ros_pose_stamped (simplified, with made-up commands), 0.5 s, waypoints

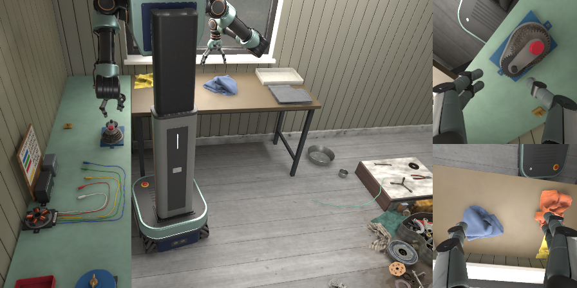R 351 -379 270, 0 0 -100, 0 100 0, 126, tips 0 -75 146, 12 74 147, -12 74 147. L 172 256 127, 1 -2 -100, -50 87 -2, 73, tips 0 45 145, 12 -45 146, -12 -44 146. Base. Camera -1403 370 1123, 72 -34 -61, -37 -93 8
right_pose: {position: {x: 0.3515, y: -0.3790, z: 0.2704}, orientation: {x: 0.000, y: -1.000, z: -0.001, w: 0.001}}
right_gripper: {position: 0.1261}
right_thumb: {thumb_x: 0.0000, thumb_y: -0.0749, thumb_z: 0.1456}
right_index: {index_x: 0.0115, index_y: 0.0737, index_z: 0.1467}
right_middle: {middle_x: -0.0115, middle_y: 0.0737, middle_z: 0.1467}
left_pose: {position: {x: 0.1722, y: 0.2564, z: 0.1266}, orientation: {x: -0.258, y: 0.966, z: -0.010, w: 0.002}}
left_gripper: {position: 0.0726}
left_thumb: {thumb_x: 0.0000, thumb_y: 0.0452, thumb_z: 0.1449}
left_index: {index_x: 0.0115, index_y: -0.0447, index_z: 0.1464}
left_middle: {middle_x: -0.0115, middle_y: -0.0443, middle_z: 0.1465}
base: {forward: 0.0000, left: 0.0000, turn_left: 0.000}

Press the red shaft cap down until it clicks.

right_pose: {position: {x: 0.3519, y: -0.3794, z: 0.2702}, orientation: {x: 0.000, y: -1.000, z: -0.001, w: 0.001}}
right_index: {index_x: 0.0115, index_y: 0.0736, index_z: 0.1468}
right_middle: {middle_x: -0.0115, middle_y: 0.0736, middle_z: 0.1468}
left_pose: {position: {x: 0.2432, y: 0.2309, z: 0.1322}, orientation: {x: -0.258, y: 0.966, z: -0.009, w: 0.002}}
left_gripper: {position: 0.0751}
left_thumb: {thumb_x: 0.0000, thumb_y: 0.0469, thumb_z: 0.1450}
left_index: {index_x: 0.0115, index_y: -0.0456, index_z: 0.1464}
left_middle: {middle_x: -0.0115, middle_y: -0.0452, middle_z: 0.1464}
base: {forward: 0.0000, left: -0.0001, turn_left: 0.000}
